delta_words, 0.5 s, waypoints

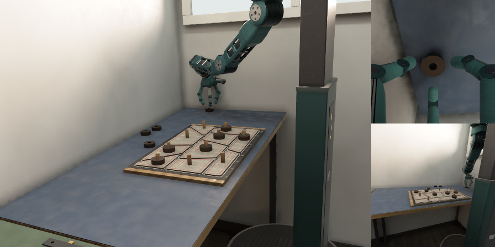R 109 415 1895, 1 100 0, -87 0 -50, 63, tips 0 -40 153, 35 20 152, -35 20 153. Base. Camera 1287, -2 27 96, 100 6 0

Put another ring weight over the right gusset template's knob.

R left 3 down 13 away 4 cw 2 close 1t500502500i499499500m501499500 B500500500
